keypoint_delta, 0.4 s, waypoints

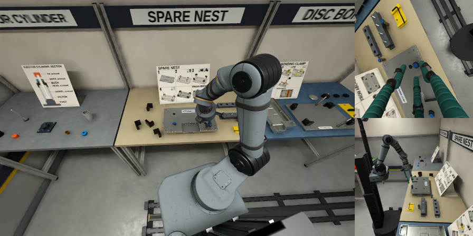R 192 646 484, 27 92 27, 32 18 -93, 46. Base. Head -17 52. Camera 786, 0 78 62, 100 0 0

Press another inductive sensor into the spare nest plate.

R538503545435531434433506431 B500500500
